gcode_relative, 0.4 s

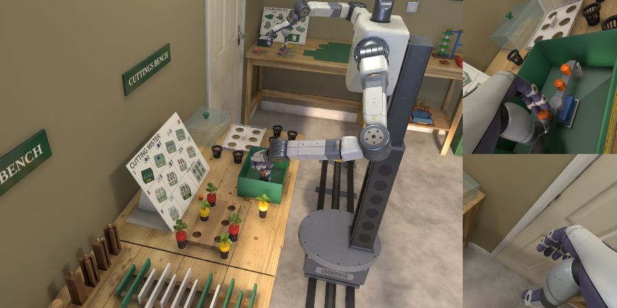R 500 -384 1181, 0 0 -100, 100 0 0, 65, tips 15 7 125, 21 87 125, 4 87 125, -12 88 122, -27 88 109. L 405 384 882, 0 -13 -99, -71 70 -10, 9, tips 15 -34 124, 24 -58 126, 6 -58 125, -10 -43 56, -22 -42 51. Base. Camera 231 1631 1771, 21 -81 -54, -97 -26 2

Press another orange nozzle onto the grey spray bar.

T2 G91 G1 X-0.3 Y0.9 Z-9.9 A0.0 B0.0 C0.0 S0.0
